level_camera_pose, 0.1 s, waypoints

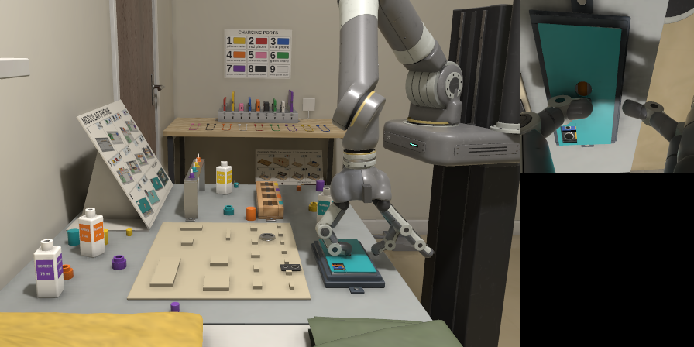R 203 377 955, 8 100 0, 100 -8 3, 36, tips 0 -30 156, 30 119 162, 0 29 160, -30 119 162. Camera 407, 0 23 97, 100 -2 0
R551594489508600500600492503036t500500500i500500500m500500500r500500500

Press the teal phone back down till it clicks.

R551598490508600500600492503038t500499502i500505496r500504496
